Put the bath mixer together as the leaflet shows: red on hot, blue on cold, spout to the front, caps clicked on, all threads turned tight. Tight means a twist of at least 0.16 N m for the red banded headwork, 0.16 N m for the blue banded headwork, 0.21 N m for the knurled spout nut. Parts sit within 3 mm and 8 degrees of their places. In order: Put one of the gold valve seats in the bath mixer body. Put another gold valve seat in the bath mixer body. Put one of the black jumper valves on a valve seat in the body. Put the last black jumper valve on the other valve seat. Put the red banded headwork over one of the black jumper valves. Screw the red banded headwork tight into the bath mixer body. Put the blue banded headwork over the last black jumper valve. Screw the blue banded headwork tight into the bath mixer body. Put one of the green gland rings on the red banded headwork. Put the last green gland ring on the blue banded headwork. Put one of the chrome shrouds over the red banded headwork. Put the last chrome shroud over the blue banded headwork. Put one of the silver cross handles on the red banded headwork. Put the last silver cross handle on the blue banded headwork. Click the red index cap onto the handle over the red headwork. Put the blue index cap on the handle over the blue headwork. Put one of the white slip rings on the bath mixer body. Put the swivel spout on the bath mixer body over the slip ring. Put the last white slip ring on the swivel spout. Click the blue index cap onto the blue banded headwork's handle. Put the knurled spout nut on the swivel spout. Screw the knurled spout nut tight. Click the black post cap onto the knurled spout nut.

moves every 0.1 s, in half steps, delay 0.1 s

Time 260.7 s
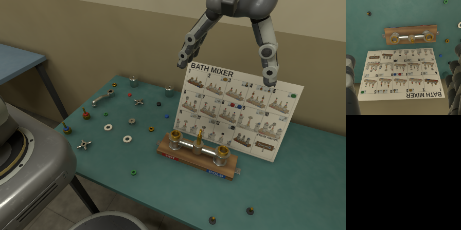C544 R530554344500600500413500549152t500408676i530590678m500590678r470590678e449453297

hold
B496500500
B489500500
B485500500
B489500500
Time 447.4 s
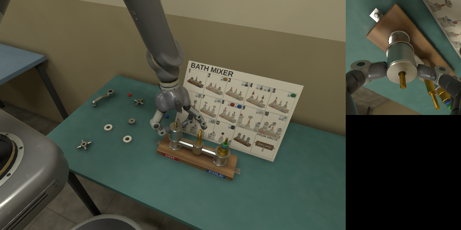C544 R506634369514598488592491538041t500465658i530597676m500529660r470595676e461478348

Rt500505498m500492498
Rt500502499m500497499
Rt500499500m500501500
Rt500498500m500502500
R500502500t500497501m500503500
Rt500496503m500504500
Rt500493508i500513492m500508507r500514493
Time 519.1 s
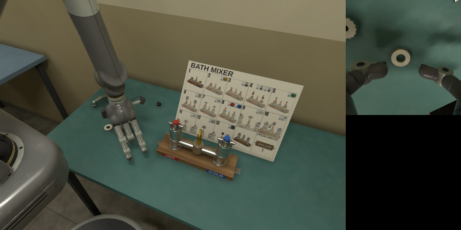C544 R455656379504600493549492413045t500465658i530621660m500533660r470625657e437491370

hold
hold
R500508500
R500516500
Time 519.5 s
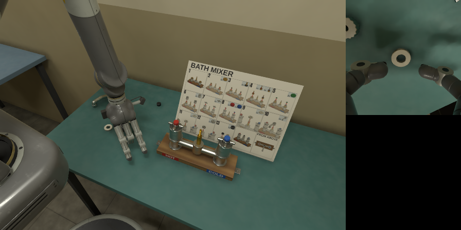C544 R455657379504600493549492413045t500465658i530621660m500533660r470625657e437491370

R502524501
R502530501
R501526498
R500516500
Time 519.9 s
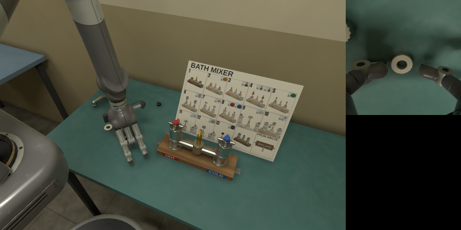C544 R455663379504600493549492413045t500465658i530621660m500533660r470625657e439496373

R500508500
hold
hold
Rt500506500i500503497m500496500
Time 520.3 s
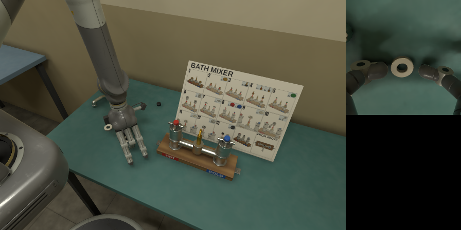C544 R455663379503600493549492413045t500465657i530621660m500533660r470625657e440497374

Rt500507500m500495500
hold
Rt500504500m500495500
Rt500503500m500495500
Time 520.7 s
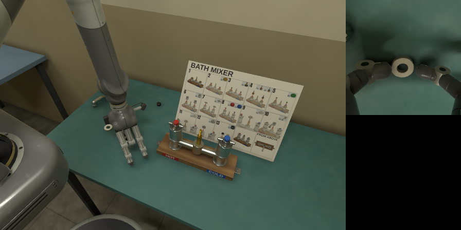C544 R455664379504600493549492413034t500471657i530621661m500528660r470625657e440497374

hold
Rt500497500m500496500
Rm500499500
Rt500500499i500503497m500497499r500498501
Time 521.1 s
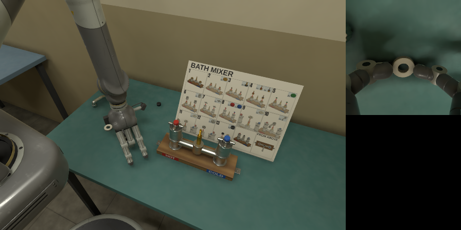C544 R455664379504600493549492413030t500471658i530621661m500524660r470625657e440497374

Rt500504499i500501499m500496498r500494505
Rt500505499i500498501m500495498r500493506
Ri500498502m500496499r500493505
Ri500499501m500495499r500492506
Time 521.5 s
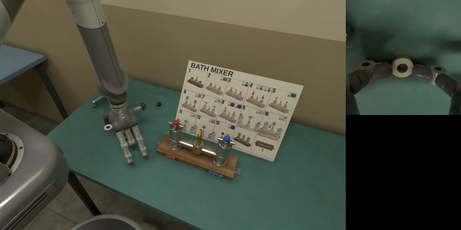C544 R455663379504600493549492413028t500472657i530616665m500523659r470618662e440497374

Rt500504499i500499500m500494498r500492506
Ri500499501m500493498r500494504
R500500500t500505498i500497502m500492497r500492505
R500494500t500506498i500494504m500491497r500492505
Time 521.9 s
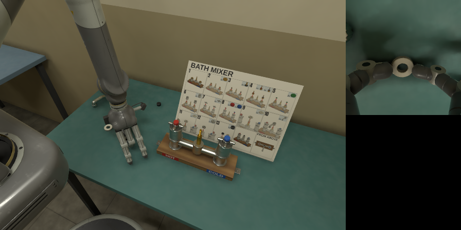C544 R455663379504600493549492413027t500472658i530615665m500523660r470610668e440497374

R500488500t500507498i500495503m500490496r500492505
R500484500i500499501r500492504
R501478498t500507497i500503498r500493504
R506464496i500503498m500490496r500494503
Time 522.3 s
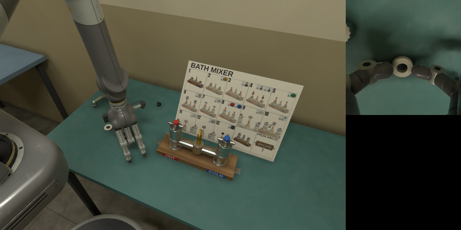C544 R455661379503600493549492413026t500473658i530606672m500522660r470601673e439495373

R513450490500502500500
R527440476500504500500
R541434463500506500500r500498501
R556436453498510499500
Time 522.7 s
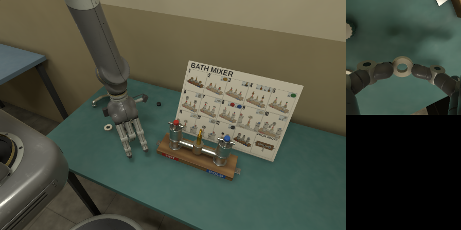C544 R461647374504600494547493412026t500473658i530605672m500522660r470596676e439482363

R563440452498512499500
R566444453500512500500
R572448456500514500500e530462443
R575450459497516501500e525470450
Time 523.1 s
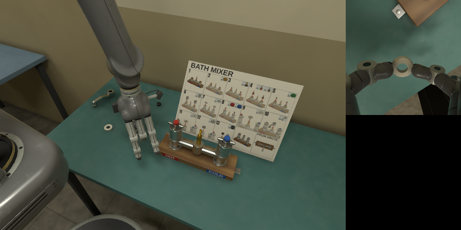C544 R475634364503600494538493408026t500473658i530605672m500522660r470595676e445472350

R578448462497516501500
R579450469498516499500
R583452475498516499500
R587454483500518500500
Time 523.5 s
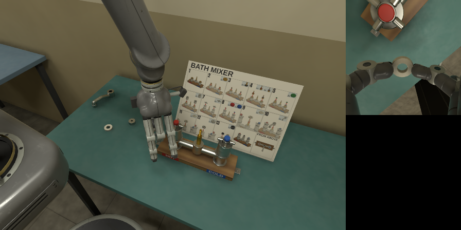C544 R493622356502600493526492404026t500473658i530605672m500522660r470595676e448467340

R590458491500520500500
R590466502498518499500
R587474509498518499500
R576486516500516500500
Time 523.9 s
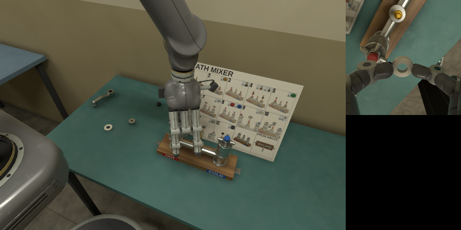C544 R513614356501600492511492401026t500473658i530605672m500522660r470595676e454469340

R559498520500512500500
R539506516501508498500
R521512513501504498500
hold
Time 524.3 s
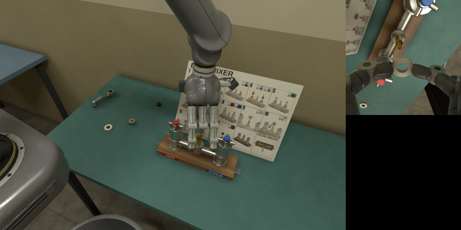C544 R522615359500600492505492400026t500473658i530605672m500522660r470595676e459474343

hold
hold
R500500500
hold
R503508499
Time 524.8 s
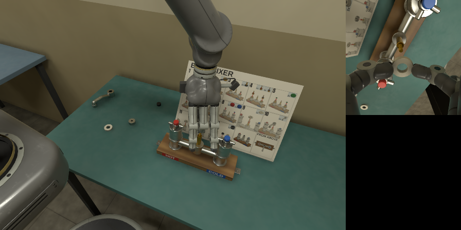C544 R523616359500600492505492400026t500473658i530605672m500522660r470595676e459474343

R506514500
R514522502504500500500
R518526503
R513524501504500500500
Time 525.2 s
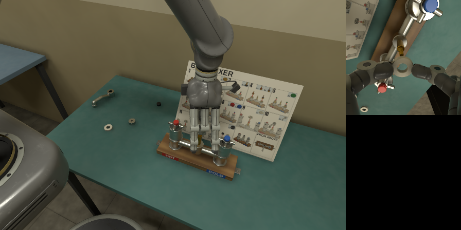C544 R524619360500600493505493400026t500473658i530605672m500522660r470595676e462476344

R504520500
R500520500
R500522500
R501526498
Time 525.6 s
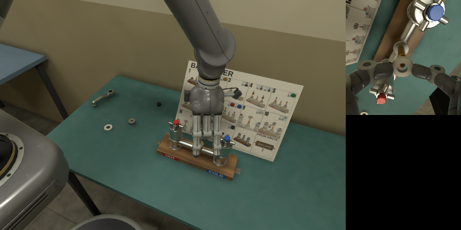C544 R526624360500600495505495400026t500473658i530605672m500522660r470595676e465479345

R500530500
R500526500e516514504
R500522500e514512502
R500526500e513514505
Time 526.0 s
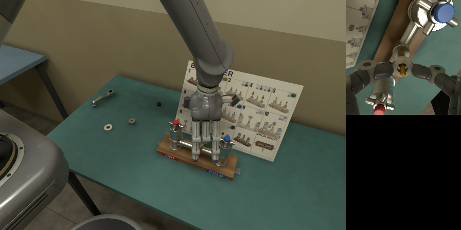C544 R526631360500600495505495400026t500473658i530605672m500522660r470595676e469483346

R500532500e516520509
R500538500e518524509
R500540500e518524509
R500532500e515520506
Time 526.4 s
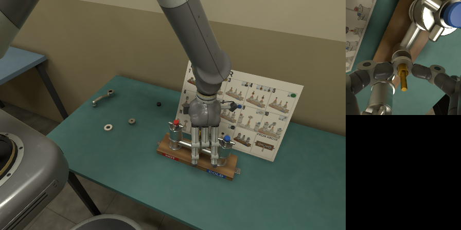C544 R526638360500600495505495400026t500473658i530605672m500522660r470595676e473488349

R500518500e509512504
R500508500e504504501
Re502500501
hold
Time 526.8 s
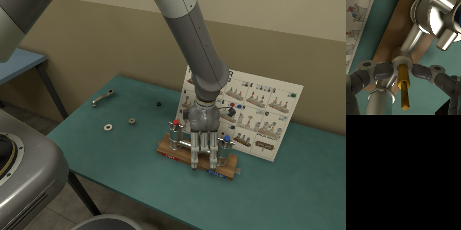C544 R526642360501600495505495400026t500473658i530605672m500522660r470595676e474490349

hold
Rt500505498i500502499m500492496
Rt500502500i500501500m500497499
Rt500499500m500501500
Rt500497500m500502500
Rt500496500m500504500
Rt500495500m500505500
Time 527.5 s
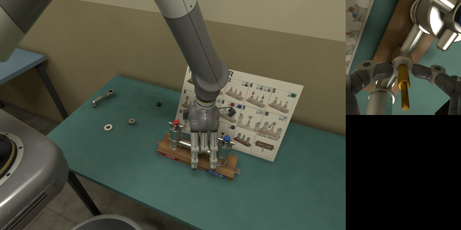C544 R526642360501600495505495400028t500472658i530605672m500524660r470595676e475490349

Rt500494500i500509494m500509500r500514492
Ri500515489m500507500r500519489
Ri500511492r500523485
Ri500506495r500517488
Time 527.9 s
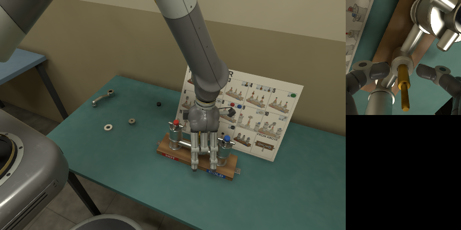C544 R526642360501600495505495400042t500466658i530615666m500532660r470609669e475490349

Ri500506494r500511491
Ri500508493r500507495
hold
hold
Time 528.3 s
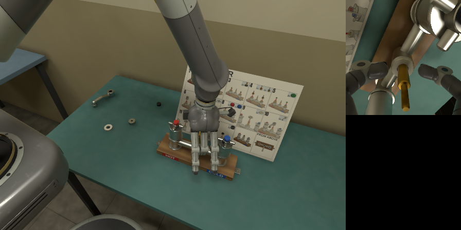C544 R526642360501600495505495400044t500465658i530621660m500533660r470623658e474490349

R500488500
R498474499
R494454498
R488438497500496500500t500499500m500501500
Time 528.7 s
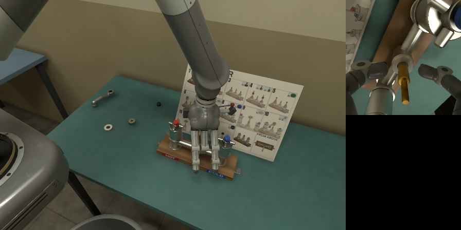C544 R526638360500600495505495400044t500465658i530625657m500533660r470624657e471486348

R470424501498488499500
R447422502497482501500
R430434508497474501500t500499500
R420452517499466502500
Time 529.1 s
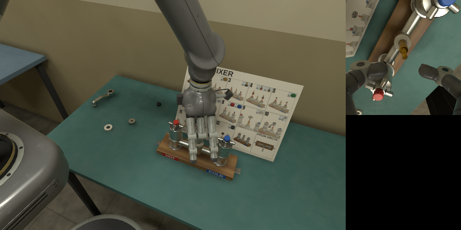C544 R517621360502600495515495401046t500464658i530625657m500534660r470624657e458472342

R414470530499462502500e446464478
R413484540497462501500e453476488
R414496547497460501500e458486502
R418506553497460501500e465494512
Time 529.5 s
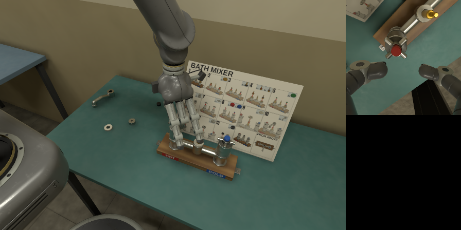C544 R498615367503600495543494410046t500464658i530625657m500534660r470624657e447466339

R425512558500462500500e470502520
R426518561500462500500e472508526
R431522565500462500500
R433524570500464500500
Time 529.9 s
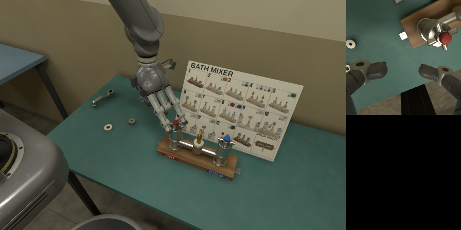C544 R481619381505600495569493427046t500464658i530625657m500534660r470624657e440468345

R437526571499466502500
R440528573500466500500
R442530574500466500500
R441532576500466500500
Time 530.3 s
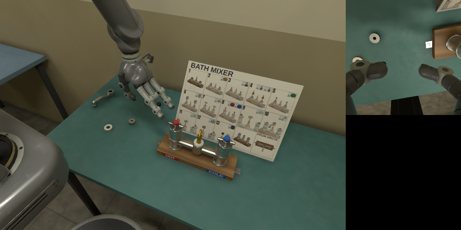C544 R468625397506600496586493449046t500464658i530625657m500534660r470624657e435474355

R441532576502468501500
R445532577502470501500
R445532577502468501500
R445532577503470499500
